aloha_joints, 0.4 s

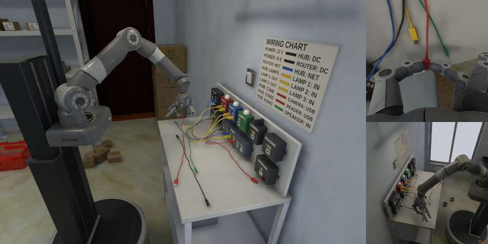R joints -48 50 -16 88 -134 -43 39, 570 433 63, 6 23 -97, -96 27 1, 10, tips 0 -19 158, 30 121 160, 0 15 160, -30 126 156. Torso joints 780. Camera 507 -860 671, 4 89 -45, 100 -4 -1
[-0.830, 0.873, -0.272, 1.529, -2.341, -0.759, 0.683, 0.06, 0.000, -0.019, 0.158, 0.030, 0.121, 0.160, 0.000, 0.015, 0.160, -0.030, 0.126, 0.156, 0.780]

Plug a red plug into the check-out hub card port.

[-0.707, 0.683, -0.187, 1.895, -2.268, -0.447, 0.446, 0.00, 0.000, -0.013, 0.154, 0.030, 0.121, 0.160, 0.000, 0.005, 0.155, -0.030, 0.125, 0.156, 0.780]
